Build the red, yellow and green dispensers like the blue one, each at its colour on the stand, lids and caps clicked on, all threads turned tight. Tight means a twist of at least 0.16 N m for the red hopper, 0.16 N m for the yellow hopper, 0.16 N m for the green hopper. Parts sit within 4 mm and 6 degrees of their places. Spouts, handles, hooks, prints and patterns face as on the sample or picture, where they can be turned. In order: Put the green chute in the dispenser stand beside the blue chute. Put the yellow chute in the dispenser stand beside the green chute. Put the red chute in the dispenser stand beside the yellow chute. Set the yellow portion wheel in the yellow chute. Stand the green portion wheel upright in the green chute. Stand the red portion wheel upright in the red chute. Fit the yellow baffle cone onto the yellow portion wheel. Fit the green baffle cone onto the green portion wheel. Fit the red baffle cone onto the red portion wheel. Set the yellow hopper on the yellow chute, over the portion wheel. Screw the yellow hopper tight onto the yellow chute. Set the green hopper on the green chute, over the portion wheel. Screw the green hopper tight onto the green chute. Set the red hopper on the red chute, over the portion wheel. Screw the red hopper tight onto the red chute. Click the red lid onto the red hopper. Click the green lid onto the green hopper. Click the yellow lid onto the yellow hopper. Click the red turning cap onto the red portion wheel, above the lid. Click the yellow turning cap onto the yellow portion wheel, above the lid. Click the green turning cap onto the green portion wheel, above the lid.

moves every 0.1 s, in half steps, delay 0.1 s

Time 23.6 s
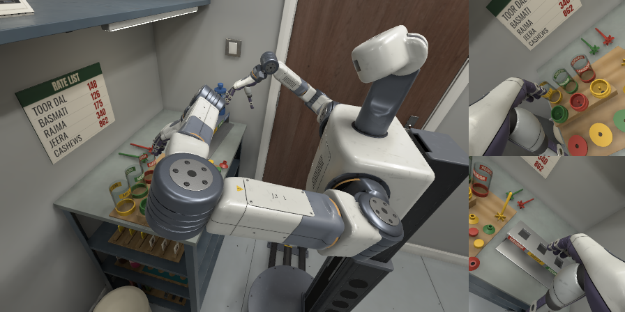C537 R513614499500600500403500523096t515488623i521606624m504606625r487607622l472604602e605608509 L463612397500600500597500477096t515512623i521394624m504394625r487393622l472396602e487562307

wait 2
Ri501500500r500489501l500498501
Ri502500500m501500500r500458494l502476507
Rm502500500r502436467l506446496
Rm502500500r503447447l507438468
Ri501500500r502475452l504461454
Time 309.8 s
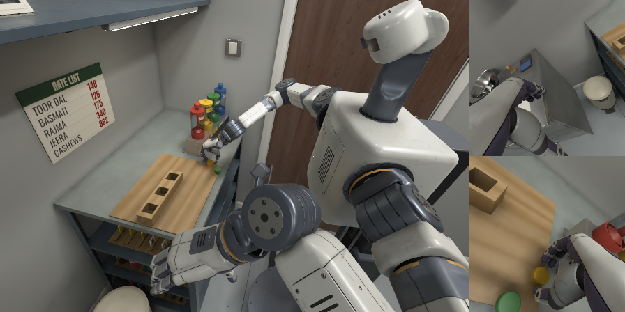C537 R482674465500600499408500540037t515521624i524573625m506573625r490540566l479539560e566598506 L493600298500600500600500493096t515512623i521394624m504394625r487393622l472396602e563573230

R500504500t500504500i500496500m500495500
Rt500504500i500496500m500495500
Rt500504500i500496500m500495500
Rt500504500i500496500m500495500
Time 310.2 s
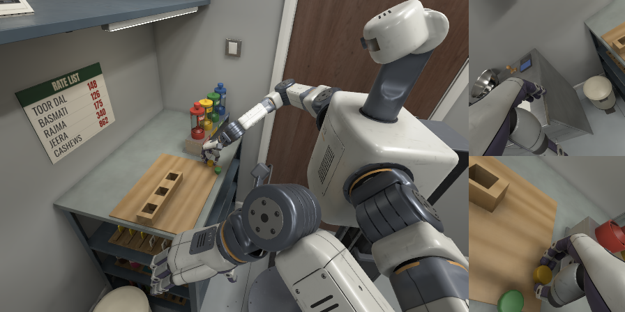C537 R482675465500600499408500540028t515525624i524569625m506567625r490540566l479539560e566598506 L493600298500600500600500493096t515512623i521394624m504394625r487393622l472396602e563573230

Rt500499500i500496500m500499500
Ri500496501m500501500
Ri500496500
R500492500t500503500i500500499m500498500
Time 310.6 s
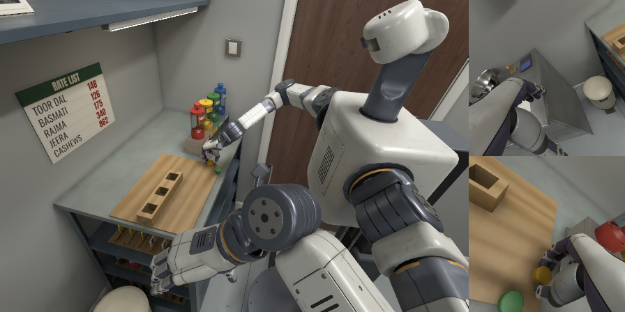C537 R482675465500600499408500540027t515523625i524565626m506567626r490540566l479539560e566598506 L493600298500600500600500493096t515512623i521394624m504394625r487393622l472396602e563573230

R500484500t501514497i499496498m500493498r500500498l500500499
R500474500t502521495i499493498m500490497r500500497l500500497
R500470500t501517495i499493498m500492497l501500497
R500472500t501518494i499491497m499491496r500500497
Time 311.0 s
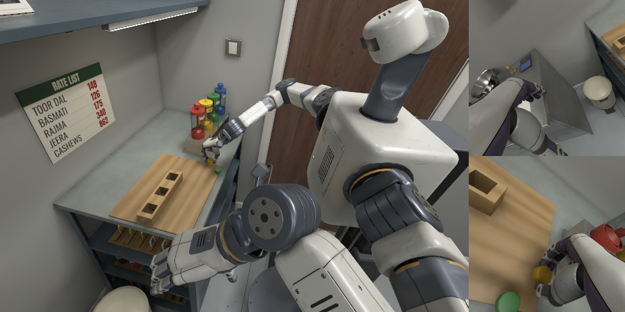C537 R482670465500600499408500540023t516527624i524565625m507565626r490540564l479539557e567596507 L493600298500600500600500493096t515512623i521394624m504394625r487393622l472396602e563573230

R500480500t501521494i498489497m499489496r500500497l501501497
R500490500t502521493m499489495
Rt502522493r500500497
Rt502523493r500501497l500500498
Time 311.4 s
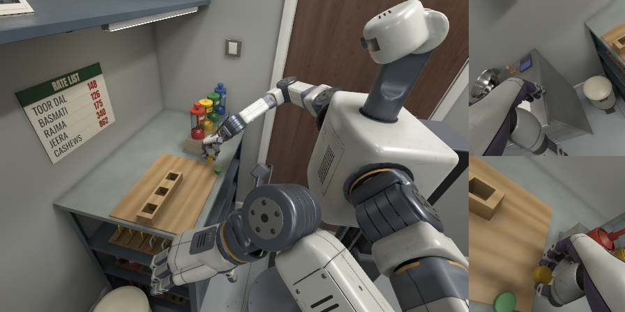C537 R482667465500600499408500540023t515527624i523565625m506565625r490540560l479540554e567595507 L493600298500600500600500493096t515512623i521394624m504394625r487393622l472396602e563573230

Ri499488496m500489495l500500498
R499498503t502524492m500488495r500501497l500500498
R500484507500498500500t502525492l500501498
R502466513t502525491i498488496r500501498
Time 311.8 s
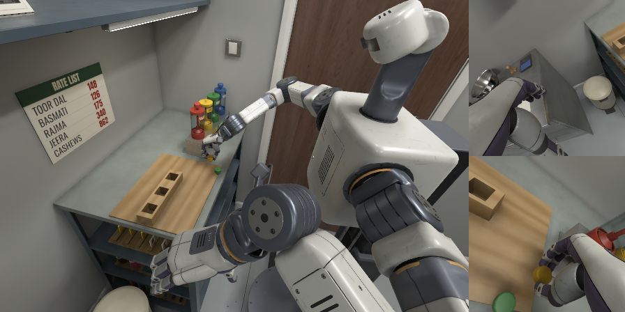C537 R482666466500600499408500539023t515527624i524564625m506565625r490541557l479540552e568595508 L493600298500600500600500493096t515512623i521394624m504394625r487393622l472396602e563573230

R505440521500496500500t502526491
R505420528500494500500m499487495r499501499l500501499
R505406533500492500500t502527491i498487496r499501499
R507402534500490500500
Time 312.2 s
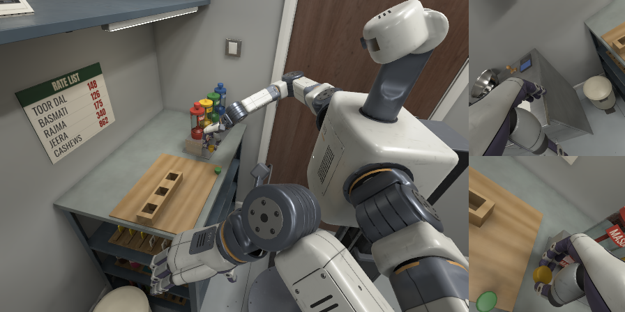C537 R483651471500600499407500536022t515527624i524564625m506565625r490542556l478541551e574587510 L493600298500600500600500493096t515512623i521394624m504394625r487393622l472396602e563573230

R506400537500490500500t503528489m500487494
R504400538500492500500i498486495m500486494
R502404542502492499500t503529489
R500406549502492499500i498485495
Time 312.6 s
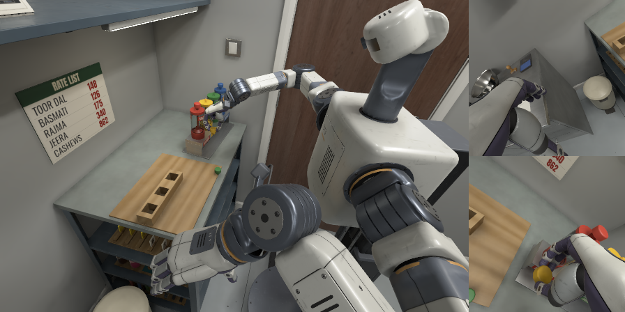C537 R484630480500600500404500530022t515528624i524565625m506565625r490543556l478542551e582579511 L493600298500600500600500493096t515512623i521394624m504394625r487393622l472396602e563573230

R492416559500492500500
R484426572500490500500
R475444583500490500500
R467458590500492500500
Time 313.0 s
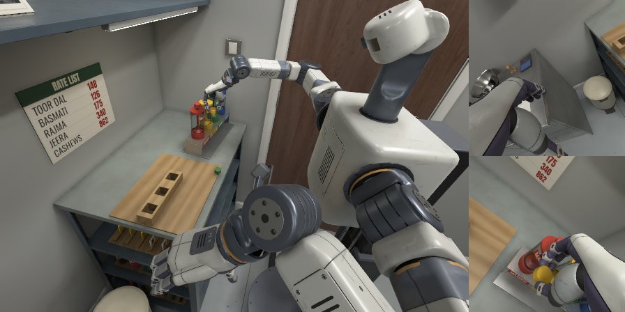C537 R481615494500600500403500523022t515528624i524564625m506565625r490543556l478542550e584577511 L493600298500600500600500493096t515512623i521394624m504394625r487393622l472396602e563573230

R464466595500492500500
R464472595503492501500
R465476590503492501500e464508501
R466482581501492502500e462506497
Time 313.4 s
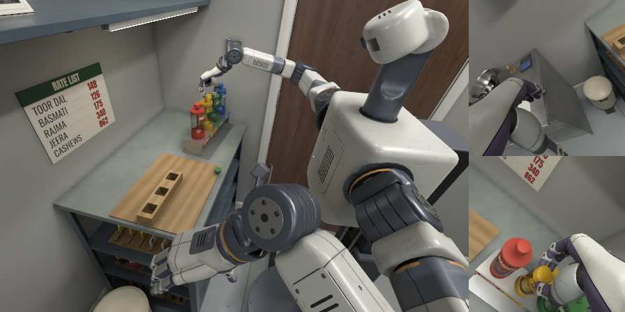C537 R474608514500600500402500517022t515528624i524564625m506565625r490543556l478542550e578579511 L493600298500600500600500493096t515512623i521394624m504394625r487393622l472396602e563573230

R479500554e474502498
R489520527
R497522507
R501514502
